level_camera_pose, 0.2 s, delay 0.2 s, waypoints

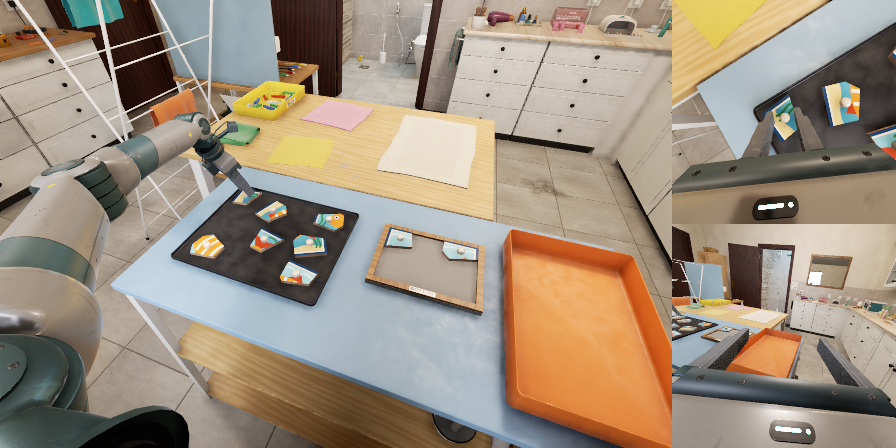R 530 364 -22, 8 7 99, 100 3 -8, 128. L -287 593 808, 27 92 27, 72 -1 -70, 38. Base. Head 26 43. Camera 637, 0 68 73, 100 0 0
R632591245508507599600503492128 L428648452527592527572499430038 B500500500 E500500

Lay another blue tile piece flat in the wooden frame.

R633591245508507599600503492128 L428652452527592528571500430038 B500501500 E499500
